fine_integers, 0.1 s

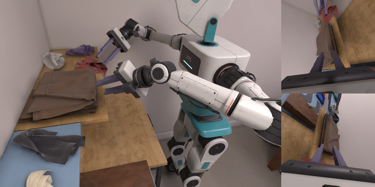R 559 -95 1220, 67 57 -47, 57 1 82, 39. L 558 166 1217, 69 -55 -47, -57 0 -82, 36. Base. Camera 547 756 1575, -18 -81 -55, -98 20 3
55912,-9483,121985,14520,20332,14530,3853,55849,16574,121672,-14637,20134,-14361,3598,0,0,0

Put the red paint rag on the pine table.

55996,-10449,123682,15263,20252,13285,4102,55804,16097,123714,-15477,19953,-13161,3798,10,-8,-2
